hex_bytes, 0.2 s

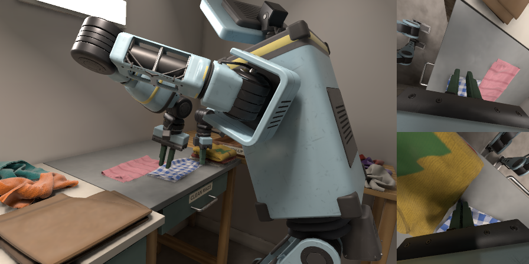R 42 356 1119, 1 100 0, 28 0 -96, 3. L -95 282 836, -17 98 12, -92 -20 33, 16. Base. Camera 1192, 1 19 98, 100 -7 0

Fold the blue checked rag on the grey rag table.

8018047FD7E58007FFB67800800800800800800DAE800800800
